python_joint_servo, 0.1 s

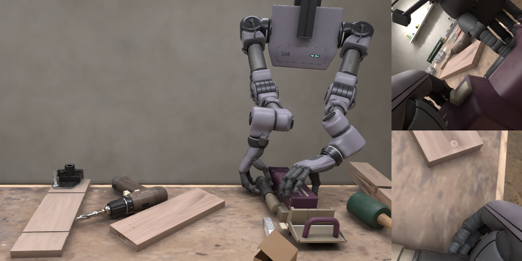R joints 40 -15 48 -14 -88 105, 616 -109 30, 8 57 -82, -5 -81 -58, 31, tips 3 20 124, 22 62 124, 5 69 125, -13 75 122, -34 78 109. L joints 44 -14 44 36 -52 -82, 698 -2 58, 39 -14 -91, -31 91 -27, 74, tips 15 -7 124, 25 -97 125, 5 -95 125, -15 -99 122, -37 -91 108. Torso joints 590. Base. Camera 1658 -130 511, -94 -19 -28, -21 98 6
right.servo_j([0.701, -0.266, 0.845, -0.240, -1.539, 1.832])
right.gripper.move(0.031)
right.move_thumb(0.003, 0.020, 0.124)
right.move_index(0.022, 0.062, 0.124)
right.move_middle(0.005, 0.069, 0.125)
right.move_ring(-0.013, 0.075, 0.122)
right.move_little(-0.034, 0.078, 0.109)
left.servo_j([0.765, -0.240, 0.770, 0.626, -0.913, -1.439])
left.gripper.move(0.074)
left.move_thumb(0.015, -0.007, 0.124)
left.move_index(0.025, -0.097, 0.125)
left.move_middle(0.005, -0.095, 0.125)
left.move_ring(-0.015, -0.099, 0.122)
left.move_little(-0.037, -0.091, 0.108)
torso.move(0.590)
base.move(0.000, 0.000, 0.000)

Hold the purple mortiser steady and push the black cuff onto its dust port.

right.servo_j([0.702, -0.261, 0.852, -0.226, -1.553, 1.834])
right.gripper.move(0.042)
right.move_thumb(0.016, 0.018, 0.124)
right.move_index(0.023, 0.078, 0.126)
right.move_middle(0.005, 0.077, 0.125)
right.move_little(-0.034, 0.075, 0.109)
left.servo_j([0.752, -0.237, 0.788, 0.642, -0.917, -1.449])
left.gripper.move(0.060)
left.move_thumb(0.024, -0.071, 0.098)
left.move_index(0.024, -0.068, 0.126)
left.move_middle(0.004, -0.076, 0.123)
left.move_ring(-0.018, -0.092, 0.123)
left.move_little(-0.038, -0.092, 0.109)
